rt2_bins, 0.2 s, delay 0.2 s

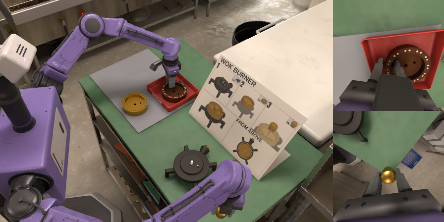R 630 -300 150, 1 0 -100, 95 -30 1, 39. L 576 388 40, 1 0 -100, 21 -98 0, 32. Base. Camera 408 -650 1056, 9 64 -76, 99 -14 0

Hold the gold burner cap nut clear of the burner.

0 128 128 128 128 128 128 254 115 118 142 128 128 119 168 128 128 128
